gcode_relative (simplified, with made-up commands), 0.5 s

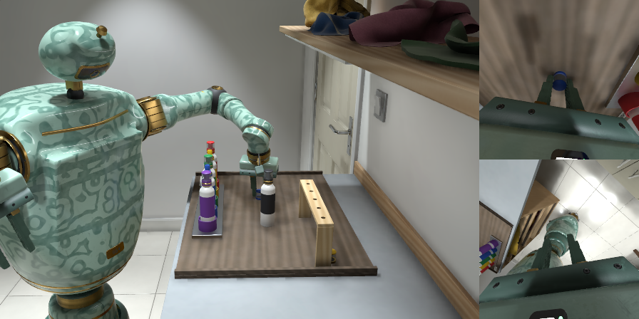R 299 -341 214, 6 26 -96, -20 -94 -26, 32. L 340 439 30, -6 20 -98, -97 -26 1, 23. Base. Camera 900 -699 570, -46 83 -32, 87 48 0

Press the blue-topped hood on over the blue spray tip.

T2 G91 G1 X-10.0 Y-43.1 Z73.7 A0.0 B-0.3 C18.5 S0.0
